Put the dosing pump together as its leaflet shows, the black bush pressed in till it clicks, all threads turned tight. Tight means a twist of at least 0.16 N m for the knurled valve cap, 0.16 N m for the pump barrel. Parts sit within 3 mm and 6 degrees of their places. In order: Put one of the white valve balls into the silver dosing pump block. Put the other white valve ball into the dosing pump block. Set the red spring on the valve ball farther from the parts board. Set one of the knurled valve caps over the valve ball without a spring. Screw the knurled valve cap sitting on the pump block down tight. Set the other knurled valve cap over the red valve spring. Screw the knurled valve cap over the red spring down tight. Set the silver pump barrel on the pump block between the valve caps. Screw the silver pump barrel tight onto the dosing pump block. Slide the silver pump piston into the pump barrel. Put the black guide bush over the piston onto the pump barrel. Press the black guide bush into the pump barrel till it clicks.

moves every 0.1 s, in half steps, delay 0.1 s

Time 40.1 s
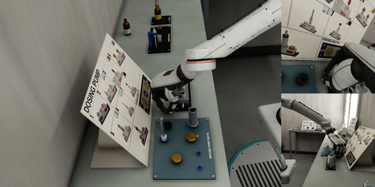C541 R497695443500600500423500564000t521552676i523582678m509562597r486557587l470557578e621591441

hold
R500496500500498500500t502509498m500500496r500501496l500501497
R500480502500494500500
R503462504500488500500m500501497r499502498l500501498
R509444513500480502500
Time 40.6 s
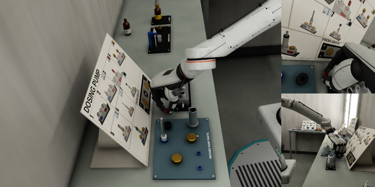C541 R497692443500600500421500561000t521552676i523582678m510562591r486558581l469558573e623591442

R512436522500472502500
R519434535500466500500t503508497m500501499r500502499
R525442544500464500500
R528452551500466500500
R531464553502468500500
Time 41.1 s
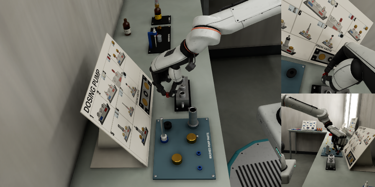C541 R501678450500600500408500539000t522552676i523582678m510564589r486561580l469559572e635592442

R532472557502468500500
R534478559500468498500
R532488561500468498500
R532496561502468500500
R530506559502468500500
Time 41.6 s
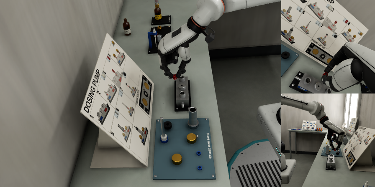C541 R509671465500600500401500510000t522552676i523582678m510564589r486561580l469559572e641593437

R529520555500468500500
R523532542500472500500
R513534524502480500500
R504526509502490498500
hold
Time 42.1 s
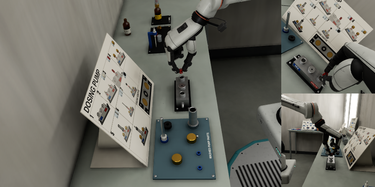C541 R515676477499600500401499484000t522552676i523582678m510564589r486561580l469559572e635592435

hold
hold
hold
hold
R502500498
hold
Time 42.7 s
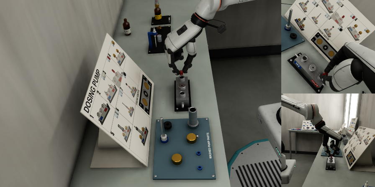C541 R516678478500600500401500483000t522552676i523582678m510564589r486561580l469559572e634592436

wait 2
R500502500
R500506502
R500508502
R500508500
R500508500
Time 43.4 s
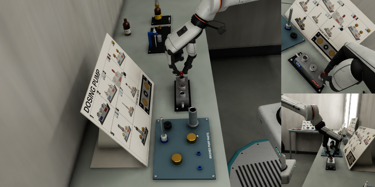C541 R516679478500600500401500483000t522552676i523582678m510564589r486561580l469559572e634592436

R500508500
R500508502
R500508500
R502506500
hold
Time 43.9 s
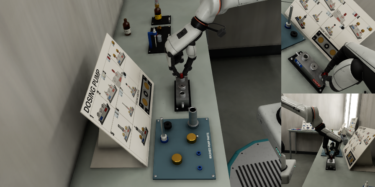C541 R515681478500600500401500483000t522552676i523582678m510564589r486561580l469559572e633592436

hold
hold
Rt501504499i500496499
Rt500501500i500499500
Rt500499500i500501500
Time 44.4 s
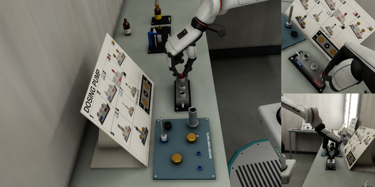C541 R516682478500600500401500483000t522552676i522583678m510564589r486561580l469559572e633592436

Rt500498500i500501500
Rt500498500i500502500
Rt500497500i499503500
Rt500491500i499509500m500497504r500499502l500500503
Rt500486500i499514500m500499505r500497509l500498504
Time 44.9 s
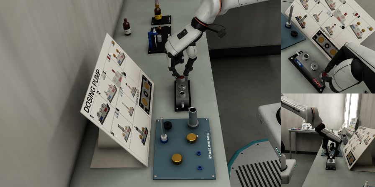C541 R516682478500600500401500483007t521547676i522587678m510563590r486561580l469559573e633592436

Rt500488500m499499511r500499507l501497508
Rm499501507r500499504l501498507
Rt500497500m499500504r500500503
Rm500500503l500500502
Rm500500503r500500503l500500503
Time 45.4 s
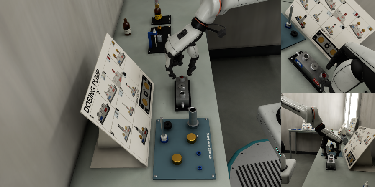C541 R516682478500600500401500483025t521534676i521599678m509562600r486558589l469556582e633592436

Rm500500503r500500503
Rm500500503l501500502
Rm500500503r500499502
hold
R500490500500498500500t500494501i500505500r500499502
R500472500t500492501i500508500m500500501
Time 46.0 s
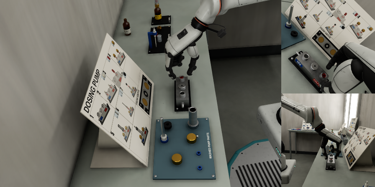C541 R516682478500600500401500483025t521534676i521600678m509562605r486558593l470556585e633592436

R500448488t500493500
R496428468500498500500
R494424446500496500500
R490434427500494500500
R489446412500494500500
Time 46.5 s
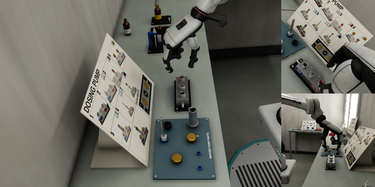C541 R515668471500600500402500481037t521526677i521607678m509562605r486557594l470556585e638592435

R487460405
R485470403498496500500
R485478401498494500500
R486484399498494500500
R486490399496494501500
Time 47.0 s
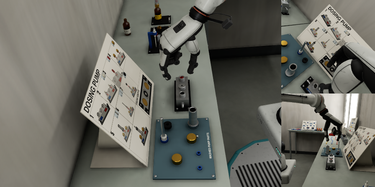C541 R511657446500600501403501477037t521526676i521607678m509562605r486557594l470556585e644593438

R485498395496494501500
R484506397
R484514399498496500500
R485522401498494500500
R487532405496494501500
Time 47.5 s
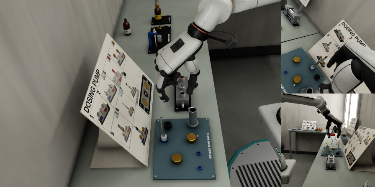C541 R507658415501600502404501472037t521526676i521607678m509562605r486557594l470556585e638592444

R488542409496496501500
R488556417496496503500
R488570427498494502500
R491578445498494500500
R495582462
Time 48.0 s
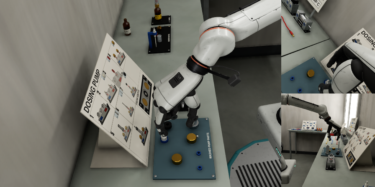C541 R503672392500600502406501467037t521526676i521607678m509562605r486557594l470556585e627591443

R497574482496498501500
R499552494
R500532502
hold
hold
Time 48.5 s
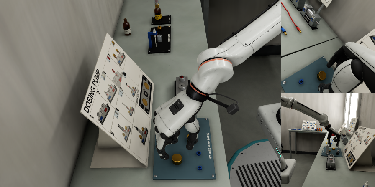C541 R503686387500600500406500466037t521526676i521608678m509562605r486557594l470556585e623591442

hold
hold
hold
R501500504
hold
R501500504500498500500
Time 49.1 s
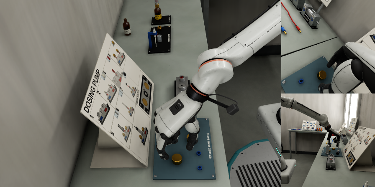C541 R503687388500600500406500466037t521526676i521607678m509562605r486557594l470556585e624591442

R500498502
hold
R500500500t501504500i500497500
R497512496t501506500i500495500
R495526493i500495500
R497530494500502500500t500504500i500495500
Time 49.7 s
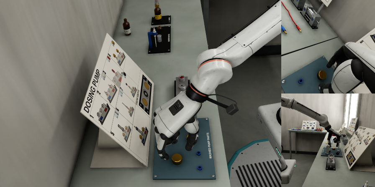C541 R502689387500600500406500465031t522530677i522604678m509562605r486557594l470556585e622591441

R500526498t500504500i500494500
R500514500i500494500
R500504502t500504500i500494500
Rt500504500i500494500
Ri500494500
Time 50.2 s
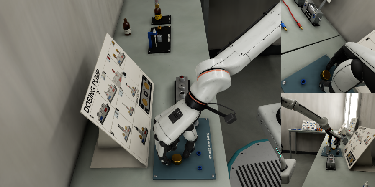C541 R502693387500600500406500466023t522535677i522597678m509562605r486557594l470556585e620591440

Rt500504500i500494500
Rt500504500i500494500
Rt499504500i500493500
Rt500503499i500495498r500500499
Rt500508498i501491497m500500497r500500496l500500497
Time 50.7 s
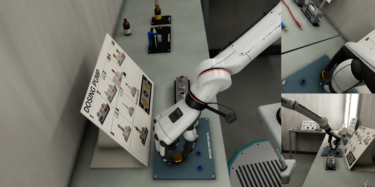C541 R502693387500600500406500466015t521539677i522589679m509562605r486557594l470556585e620591440

Rt501515496i502486495m500499495l501500496
Rt501516496m500500495r500500496
Rt501516496i502486496m500500495r500500496l501501496
Rt502516496m500500495r500500496
Rm500500496r499500496l500501497
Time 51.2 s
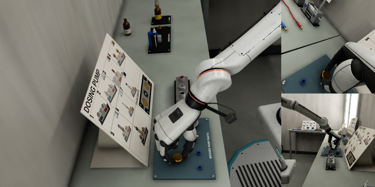C541 R502693387500600500406500466014t521540676i522588678m509562600r486557589l470556580e620591440

Rm500500496r499501496l500501497
Ri502485496m500500496r500501496l500501497
R500498500
Rm500500496r500501497l500501497
hold
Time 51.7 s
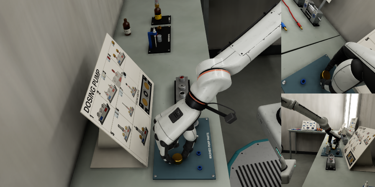C541 R502693387500600500406500466013t521540676i522588678m510562593r486558583l470558575e620591440

Rm500501497r499502498l500501498
hold
hold
R502476502500498500500m500501499r500502499
R503452506500494500500
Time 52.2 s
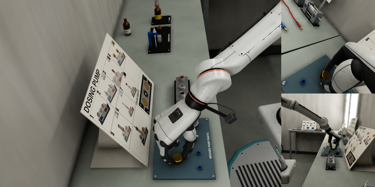C541 R502692386500600500406500465014t522540676i522588678m510563589r486560580l469559573e621591441

R503424516500488502500
R508410529500484500500
R512404551500482500500
R514416571500482498500
R515434589500480498500
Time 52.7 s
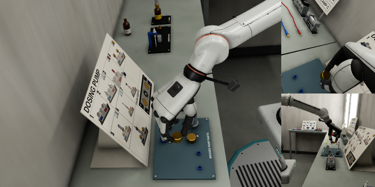C541 R504670397499600500412499453014t522540676i522588678m510564589r486561579l469559572e630591444

R518454600500480498500
R519472606500482498500
R520484612502482498500
R519500608502482498500
R518512611502480498500
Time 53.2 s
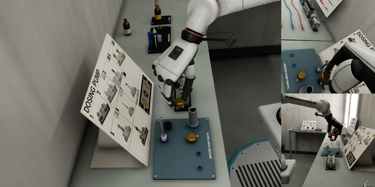C541 R508663421499600499421499439014t522540676i522588678m510564589r486561579l469559572e635592442

R518524611504480497500
R517534609504482497500
R517546595502482498500
R513554577502484498500
R507550547504490497500
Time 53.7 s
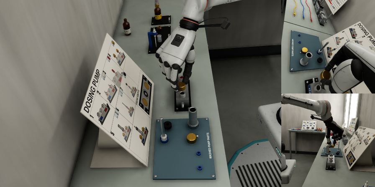C541 R512671448498600499433498426014t522540676i522588678m510564589r486561579l469559572e629591440

R505540524504494497500
R504522507502496498500
hold
hold
hold
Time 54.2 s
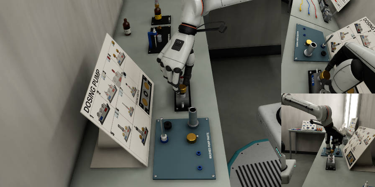C541 R513678453500600500436499423014t522540676i522588678m510564589r486561579l469559572e623591442

R500502500
R502506502
R502508502
R502508502
R502508500
R502508500
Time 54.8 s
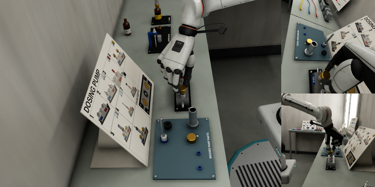C541 R513680453500600500436500423014t522540676i522588678m510564589r486561579l469559572e623591442

R500508500
R500508502
R502508502
R502508500
R502508500
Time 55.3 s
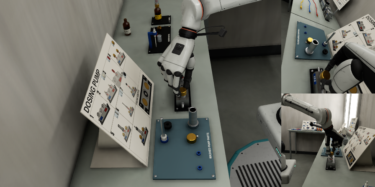C541 R513682453500600500436500423014t522540676i522588678m510564589r486561579l469559572e623591443

R502508500
R502506500
R502498500
hold
hold
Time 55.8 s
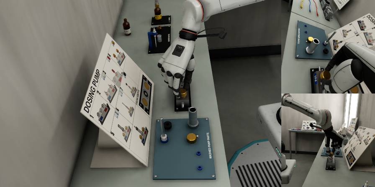C541 R513683453500600500436500423014t521541676i522588678m510564589r486561579l469559572e622591443

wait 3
Rt501512497i502488497m500500501r500500501l500500501
Rt500500499i500500499m500500502r500499502l500499502
Rt500495500i501505500m500499504r500499503l501499503
Rt495496500i505504500m500499504r500499503l501499503
Rt487500500i512500500m500500504r500500503
Rt482506500i517494500l500500502
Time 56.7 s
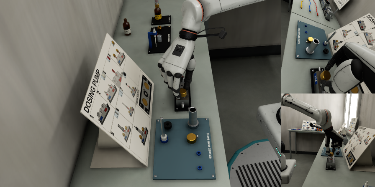C541 R514683453500600500436500423020t515537676i528592678m510563594r486560584l469558576e622591443

Rt483510500i515491500m500500502r500500502
Rt492509500i507490499m500500502l501500502
Rt502511500i498489498r500499502
Rt510513499i493487497
Rt512509500m500500501
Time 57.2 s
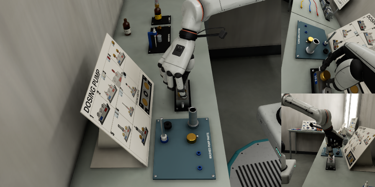C541 R514683453500600500436500423002t502548676i540580678m510563596r486559586l470558578e622591443

Rt512508499i494491497r500500501l500500501
Rt512508499i494492497m500500501
Rt513508498i493492496
R500500500t514509498i493492496
Rt515510497i492491496m500500501
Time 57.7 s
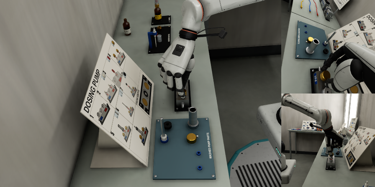C541 R513683453500600500436500423009t508544677i534584679m510563597r486559588l469558579e622591443

Rt514512496i492490496
Rt513513496i493489496
Rt511514496i495488496
Rt505500500i496501500
Rt503498500i498503500
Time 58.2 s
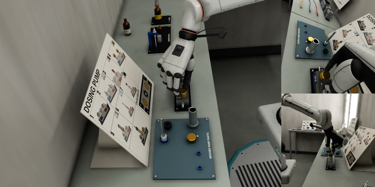C541 R513684453500600500436500423015t520540677i522588679m510563598r486559588l469558579e622591443

Rt501496500i499505500
Rt498497499i502503499r500500501
Rt491500500i509501500
Rt484505500i516496500
Rt482509500i517492500
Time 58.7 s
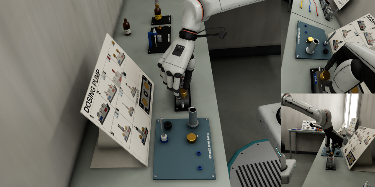C541 R513683453500600500436500423020t515537677i528592679m510563598r486559588l469558579e622591443

Rt488509499i511490499
Rt498510499i502490499
Rt507512499i494488497
Rt510513499i492487497
Rt512509500i494491498
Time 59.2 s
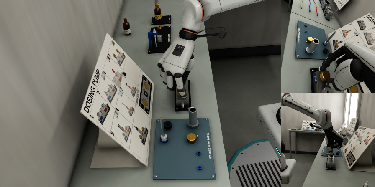C541 R513683453500600500436500423002t502548676i540580678m510563598r486559588l469558579e622591443

Rt512508499
Rt513508498i494492496
Rt514508498i493492496
Rt515509497i492492495
Rt515510497i491491496
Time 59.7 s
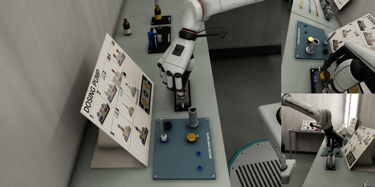C541 R513683453500600500436500423009t509543677i534585679m510563598r486559588l469558579e622591443

Rt515512497i492489496
Rt513513496i494488496
Ri497487496
Rt503499499i497502499
Rt501496500i499505500
